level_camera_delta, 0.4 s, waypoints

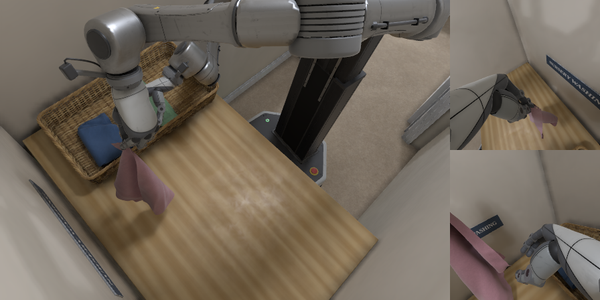R -178 829 496, -5 54 -84, -100 0 6, 38, tips 14 24 134, 25 78 135, 6 78 135, -12 79 132. L -175 650 355, -31 95 7, -60 -25 76, 0, tips 19 -54 132, 29 -58 137, 6 -48 132, -11 -51 132. Base. Camera 1089, 5 89 46, 100 -6 0

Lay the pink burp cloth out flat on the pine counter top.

R456512454484446498501t500499500i500500500m500500500r500500500 L500500500500500500501t502482492i492520491m500502499r500500500 B500500500
